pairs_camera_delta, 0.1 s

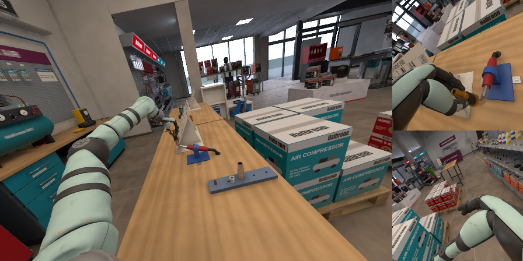R 361 65 -80, 19 -4 98, 98 2 -19, 81, tips 13 -10 103, 18 89 104, 3 90 105. L -120 17 699, 19 91 37, -65 40 -65, 10, tips 12 -30 103, 20 -54 105, 5 -51 105. Base. Head 47 12. Camera 438, -19 -91 -37

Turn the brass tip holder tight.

R: position x=+1 y=+0 z=-1 rotation rx=+0.1 ry=+0.0 rz=+0.0 | L: position x=+3 y=+0 z=-1 rotation rx=+3.5 ry=+15.5 rz=+6.1 grip=-10 thumb thumb_x=+3 thumb_y=-9 thumb_z=-3 index index_x=-1 index_y=+9 index_z=-3 middle middle_x=+0 middle_y=+5 middle_z=-2 | base forward=+0 left=+0 turn_left=+0.0
